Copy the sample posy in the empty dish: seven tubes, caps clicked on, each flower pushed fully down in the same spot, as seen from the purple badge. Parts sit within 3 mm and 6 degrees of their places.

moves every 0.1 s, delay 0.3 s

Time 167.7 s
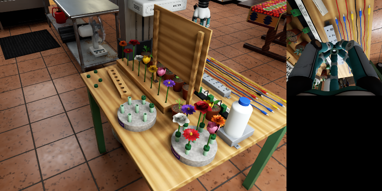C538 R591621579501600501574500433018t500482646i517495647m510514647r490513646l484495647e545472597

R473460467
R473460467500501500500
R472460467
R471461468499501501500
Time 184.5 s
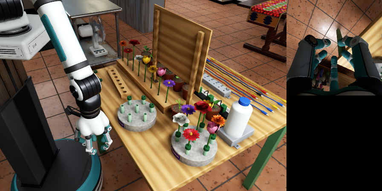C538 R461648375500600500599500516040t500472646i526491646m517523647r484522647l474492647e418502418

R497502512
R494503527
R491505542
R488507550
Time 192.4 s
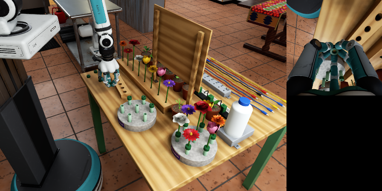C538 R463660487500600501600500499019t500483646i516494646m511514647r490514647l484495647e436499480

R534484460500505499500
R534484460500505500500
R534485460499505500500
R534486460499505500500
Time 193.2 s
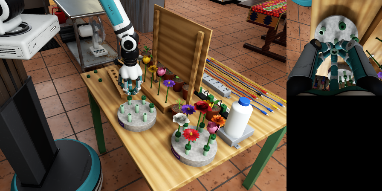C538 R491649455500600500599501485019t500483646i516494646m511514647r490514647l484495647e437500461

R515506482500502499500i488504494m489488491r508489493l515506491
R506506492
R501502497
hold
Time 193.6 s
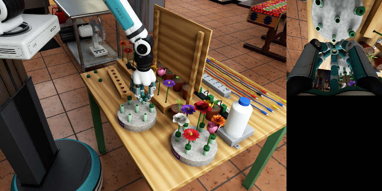C538 R504647440500600500598500479019t500483646i516494646m511514647r490514647l484495647e440506454

R499499500
R499500500t500509495i485505492m488486489r509487491l517506489
R499509500t500516490i476508484m482478481r515479483l526509481
R499520500t500520487i471509479m479474475r518475478l531511475
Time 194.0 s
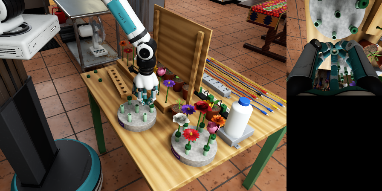C538 R506648438500600500597500478019t500483646i517494647m511514647r490514647l484495647e441508452

R499530500r519475478
R499533500i471508479l530512476
R499527500r519477479l529513477
R498518500i470507479r520477479l529514477
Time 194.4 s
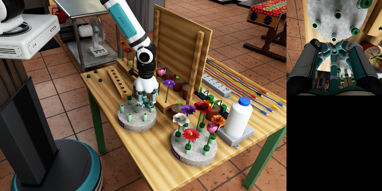C538 R506656438500600500597500478017t500484645i516496646m510514646r489512646l486494646e444513452

R499513499
R498512499
R498511500
R498510500
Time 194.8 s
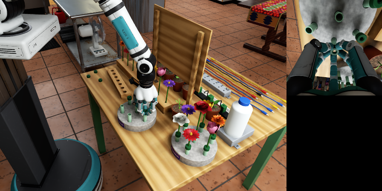C538 R506666438500600500597500478017t500484645i516496646m510514646r489512646l486494646e447520451

R497509500i470506479m480473475r521478479l529515476
R496512500
R496512501i470509478m482474478r520476478l529511478
hold
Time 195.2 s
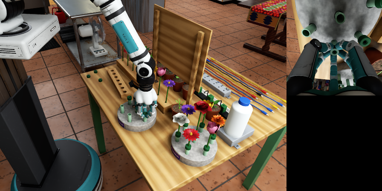C538 R506669438501600500597499478017t500484645i516496646m509514646r489512646l486494646e448523451

hold
hold
R498506500
R499501499t500515492i476506485m486480485r516481485l523509485
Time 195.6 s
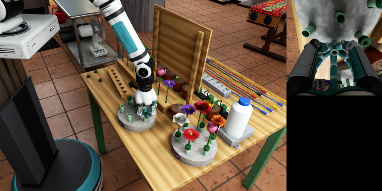C538 R506669438501600500597499478017t500484645i516497646m510514646r489512646l486494646e448523451

R500500499t500505498i491502496m495492496r506493496l508504496
Rt500499500i500499500m501500500r501500500l500501500
R498501500r500501500
Rt500500499i500500499m501500499l500501499
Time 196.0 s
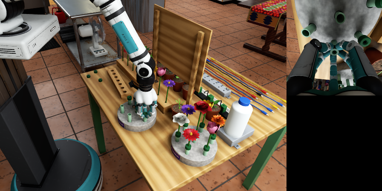C538 R506669438500600500598500478017t500483645i516497646m509514646r488512646l485493646e448523451

Rt500500499i500500499m500500499r500500499l500500499
Rt500498499i502500499m501501499r499501499l498500499
Rm501502500r499502499
Rt500498500i502500500
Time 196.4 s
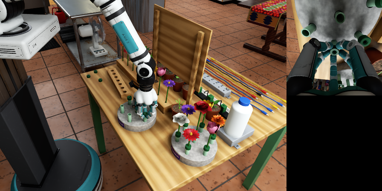C538 R506669438500600500597500478021t500481645i518496646m511516646r487513646l483493646e448523451

Rt500500501i501500500m500501500r500501500
R499497500t500497502i503498501m502503501r498504501l495499501
R499487500t500494502i506496501m504505501r497507501l492498501
R498476501t500494501m504505501l493499501
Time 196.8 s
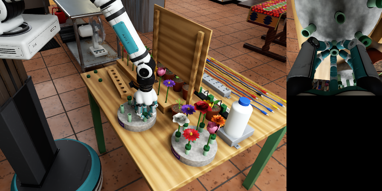C538 R506669438500600500597500478025t500479645i520496646m512517646r486515645l482493646e448523451

R492471510500498500500t500495500m503503500
R484474521500496500500i502499500r499502500l498500500
R476482532500494500500
R471490540500493501500r500501500l499500500
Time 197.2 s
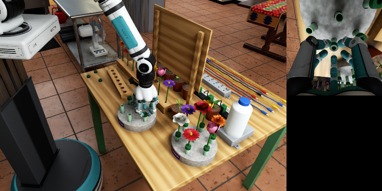C538 R505661440500600500598500479037t500473647i525492647m515522647r484521646l475491647e445516452

R468496545500493501500
R467499545500493500500
R467502544500493500500
R467503544501493500500
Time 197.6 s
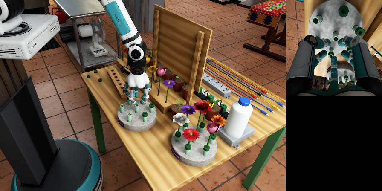C538 R494656456500600500599500488039t500472646i526492646m516522646r484522646l474491647e441506461

R467504544501493500500
R468505544500493500500
R468507544500493501500
R468508544501493501500
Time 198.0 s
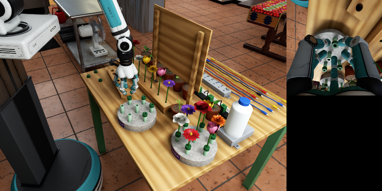C538 R482657473500600500600500497039t500472646i526492646m516522646r484522646l474491647e439502470

R467509543501493500500
R467510543501492500500
R468511543501492500500
R468512543501493500500
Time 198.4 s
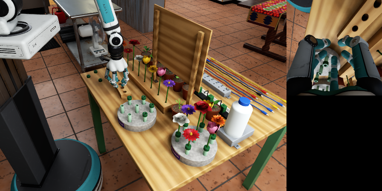C538 R467661494500600499600500509039t500472646i526492646m516522646r484522646l474491647e436501487

R468512543500493500500
R468512542500493500500
R468513542501493500500
R469514542501493501500
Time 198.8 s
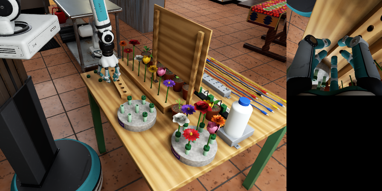C538 R454666513500600499598500520039t500472646i526492646m516522646r484522646l474491647e433505503

R471518540501493501500
R474521536501493500500
R481521524501495500500
R490518512500497500500
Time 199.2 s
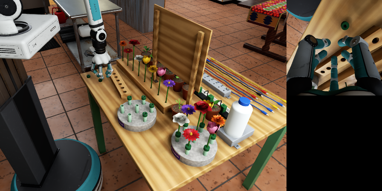C538 R441673532500600499595500530039t500472646i526492646m516522646r484522646l474491647e426510519

R497511504
hold
hold
hold
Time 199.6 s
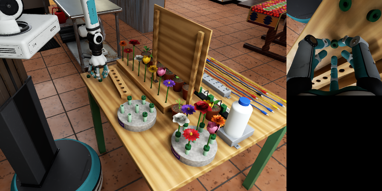C538 R436681539500600499594501535039t500472646i526492646m516522646r484522646l474491647e424517526

R499505499
R499511498501500500500
R499514498
R499512499
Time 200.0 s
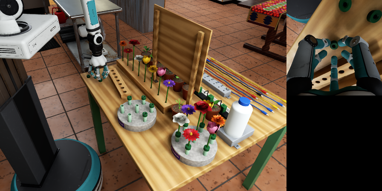C538 R436682539500600499594500535039t500472646i526492646m516522646r484522646l474491647e424519527

hold
R499501499
hold
Rt500503500i497501500m498497500r502498500l503501500
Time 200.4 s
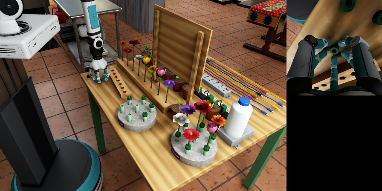C538 R436687539500600500594500535039t500472646i526492646m516522646r484522646l474491647e426523528

Rt500504500i495501500m497496500r503496500l505502500
Rt500504500
Rt500504500i495501500m497496500r503496500l505502500
Rt500504500i495502500m497496500r503496500l505502500
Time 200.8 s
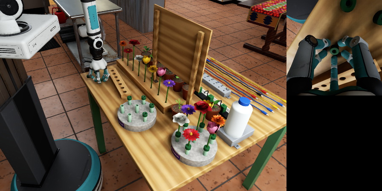C538 R436687538500600500594500535037t500473646i525492647m515521647r484522646l475492647e426523528

Rt500504500i495502500m497496500r503496500l505502500
Rt500504500i495502500m497496500r503496500l505502500
Rt500504501i495502500m497496500r503496500l506502500
Rt500504501i499500500m500499500r500499500l501500500
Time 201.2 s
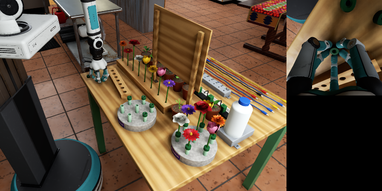C538 R436687538500600500594500535024t500479646i519494647m511516647r488516647l481494647e426523528

Rt500502499i495501498m497496498r502497498l505501498
Rt500505496i490503494m494491494r506492495l510503494
Rt500508494i485505491m491487491r509488492l515505491
Rt500509495r509488492l515505491
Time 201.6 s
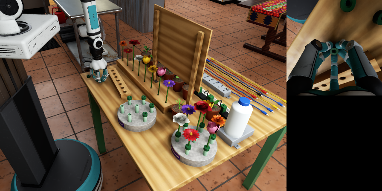C538 R436687538500600500594500535021t500482648i518494648m511515648r489515647l483495648e426523528

hold
Rm492489493r507489493
Ri486504492
hold
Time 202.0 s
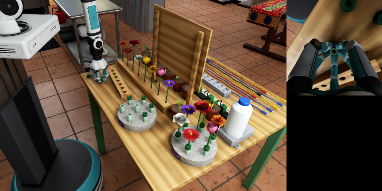C538 R436687539500600500594500535018t500482646i517495647m510514646r491514646l484495647e426523528

R500492499
R501481497
R506471489
R514466477
R522466467
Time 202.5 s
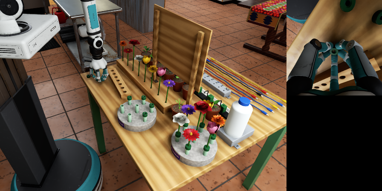C538 R436683538500600500594500535018t500482646i517495647m510514646r491514646l484495647e425520527

R527471461500499500500
R528476458
R529479456
R530481456
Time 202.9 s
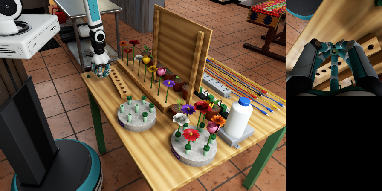C538 R445670526500600501594500535018t500482646i517495647m510514646r491514646l484495647e428508513

R530483456i486503492r506489493l514506491
R530483456499499499500
R530483455
R531483456
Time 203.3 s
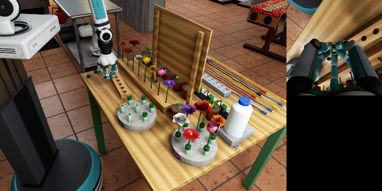C538 R456663510500600501593500536018t500482646i517495647m510514646r491514646l484495647e432502500

R531484456
R531483456
R530483455500499500500
R530484455
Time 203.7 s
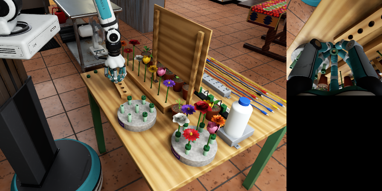C538 R469656491500600500593500537018t500482646i517495647m510514646r491514646l484495647e434498485

R530485456
R530487456
R530490457t500509495m493489493r505489494l514506492
R525497463499499500500
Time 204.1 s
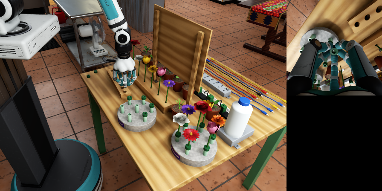C538 R484649470500600501593500538018t500482646i517495647m510514646r491514646l484495647e435497469

R516504474
R508506486
R503504495
R500500499
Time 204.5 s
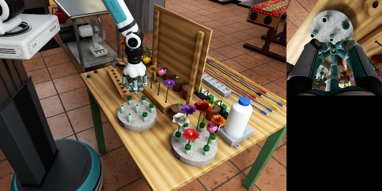C538 R495647455499600501592500538018t500482646i517495647m510513646r490514646l484495647e438501461

hold
hold
hold
R499511500t500511494i482504490m490487491r508487492l517506490
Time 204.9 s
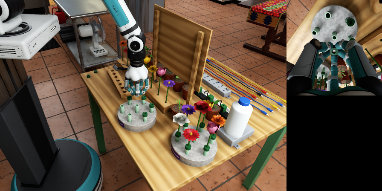C538 R496648453500600500592500538018t500482646i517495647m510513646r490514646l484495647e438502460

R499522500t500518488i473507481m484479483r513479484l526509481
R499531500t500521486i469509477m482475479r516475480l531511477
R499532499t500521486
R499526499r516475480
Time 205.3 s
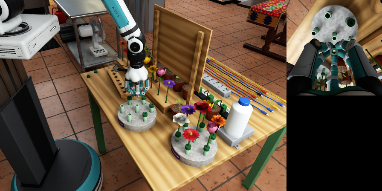C538 R496653454500600500592500538017t500483646i516495646m509513646r490513646l484495646e441505460

R499518499i469507478m484475479l530512477
R499513500
R498512500
R498511500
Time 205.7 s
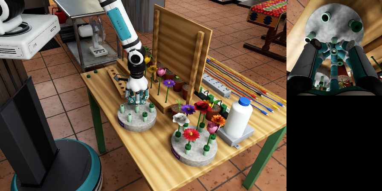C538 R496664454500600500592500538017t500483645i516496646m509513646r490513646l484494646e445512460

R498509499
R497509500
R496512500
R496512500t500520488i470509478m482475478r518475478l530510477
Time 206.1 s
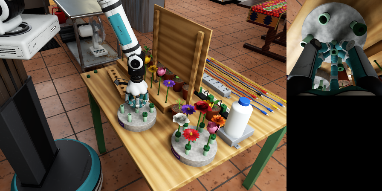C538 R496669454500600500592500538017t500483645i516496646m509513646r491513646l484494646e447516459

hold
hold
R497505500
R499500499t500515491i476506485m486480485r514481485l523509485
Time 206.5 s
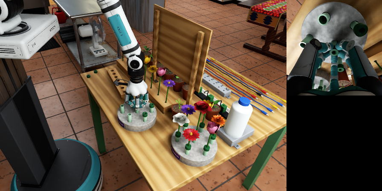C538 R496669454501600500592499538016t500484645i516497646m509514646r491513645l485494646e447517459

R499500499t500505497i491502496m495493496r505493496l509503496
Rt500500499i499500500m500499500r500500501l500501500
R498501500t500500499i500500499m500500499r500501500l500500499
Rt500500499i500500499m500500499r500500499l500500499
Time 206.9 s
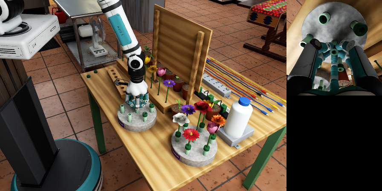C538 R496669453500600500592500538017t500483645i517496646m509514646r491514646l485494646e447517459

Rt500499500i500500499m500500499r500500499l500500499
Rt500498500i502500499m501501499r499501499l499499499
Rt500498500
R498497499m501502500l499500500
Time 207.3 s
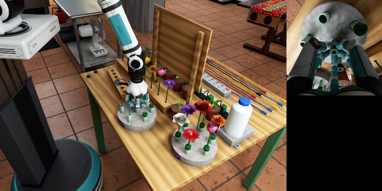C538 R496669454500600500592500538021t500481645i518496646m510515646r490515646l483493646e447517459

R499487499t500495501i505498501m504505501r497505501l494499501
R498476501t500493501i506496501m505506501r495506501l492498501
R491472509500499500500i506496501
R482475520500498500500t500497501
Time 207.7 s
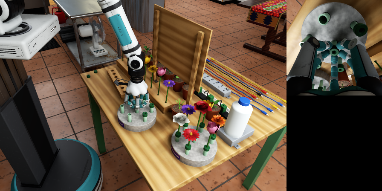C538 R496667454500600500592500538026t500478645i521496645m512518646r488517645l481493646e446515459

R472485531500497500500m502501500l498500500
R466495538500496500500m501501500r499501500
R463501542500496500500
R463503542501496500500
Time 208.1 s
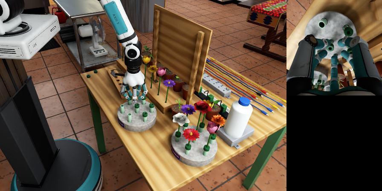C538 R489658462500600500591500541038t500472646i526492646m516522647r484522646l474491646e441505464

R463505542501496500500
R462506541500496500500
R463506541500496500500
R463507541501496500500
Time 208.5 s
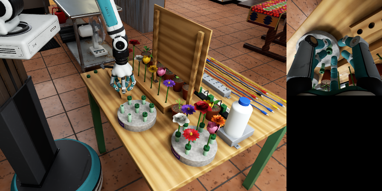C538 R474659480500600500589500546039t500472647i527492646m516523647r484522646l474491646e438501476

R463508542501496501500
R463508541501496501500
R463508541501496500500
R463508541500496500500
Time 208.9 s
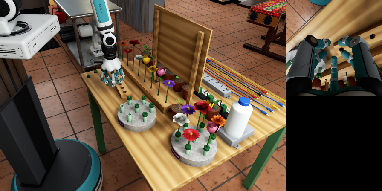C538 R460662496501600500586500551039t500472647i527492646m516523647r484522646l474491646e436501487

R463508541500496500500
R464509542501496500500
R463509541501496500500
R463509541500496500500
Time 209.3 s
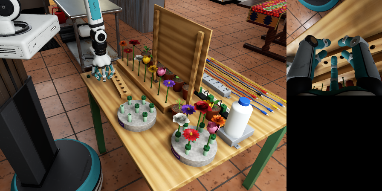C538 R445666514500600499583500555039t500472647i527492646m516523647r484522646l474491646e431502503

R464510541500496500500
R465511542500496500500
R465514539500496500500
R469517536501497500500
